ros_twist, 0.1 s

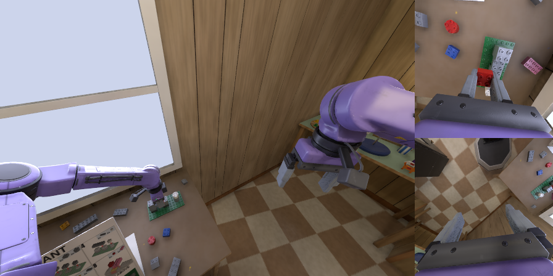R 373 -201 489, 0 0 -100, 0 100 0, 94. L 452 291 116, 0 0 -100, 82 58 0, 31. Base. Camera 136 12 793, 78 10 -61, 13 -99 0

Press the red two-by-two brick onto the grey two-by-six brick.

right_twist: {linear: {x: 0.000, y: 0.000, z: 0.000}, angular: {x: 0.00, y: 0.00, z: 0.00}}
right_gripper: {position: 0.094}
left_twist: {linear: {x: 0.029, y: 0.055, z: -0.037}, angular: {x: 0.00, y: 0.00, z: 0.00}}
left_gripper: {position: 0.020}
cmd_vel: {linear: {x: 0.000, y: 0.000}, angular: {z: 0.00}}
